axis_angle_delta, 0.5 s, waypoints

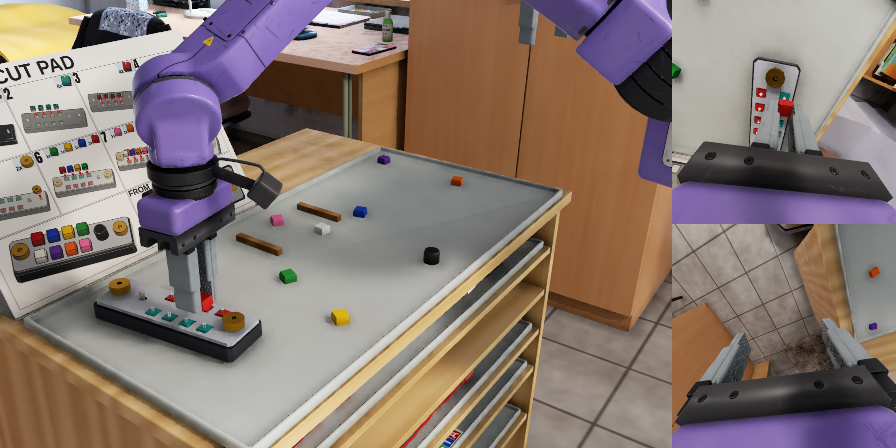R 500 -160 228, 0 0 -100, 0 100 0, 94. L 345 643 74, 0 0 -100, -39 92 0, 17. Base. Camera -256 939 469, 70 -57 -43, -63 -77 -1

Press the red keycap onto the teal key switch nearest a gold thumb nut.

right position: 0.0 0.0 0.0
left position: 0.0 0.0 -3.3; rotation: 0.57 -0.62 -0.54 0.1; gripper: 0.0
base: 0.0 0.0 0.0
